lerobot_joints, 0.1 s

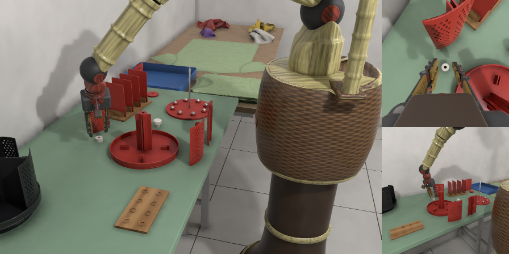R joints -10 49 35 55 -37 41 107, 761 17 54, 14 -38 -91, -93 -36 0, 40. Torso joints 394. Base. Camera 376 1228 699, 4 -89 -46, -100 -5 1
{"j1.pos": -10.0, "j2.pos": 49.1, "j3.pos": 35.5, "j4.pos": 55.1, "j5.pos": -36.9, "j6.pos": 41.4, "j7.pos": 107.2, "grip.pos": 30, "t1.pos": 393.9, "forward.pos": 0.0, "left.pos": 0.0, "turn_left.pos": 0.0}

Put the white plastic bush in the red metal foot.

{"j1.pos": -10.0, "j2.pos": 49.6, "j3.pos": 34.3, "j4.pos": 56.1, "j5.pos": -37.1, "j6.pos": 41.2, "j7.pos": 107.4, "grip.pos": 30, "t1.pos": 393.9, "forward.pos": 0.1, "left.pos": -0.3, "turn_left.pos": 0.0}
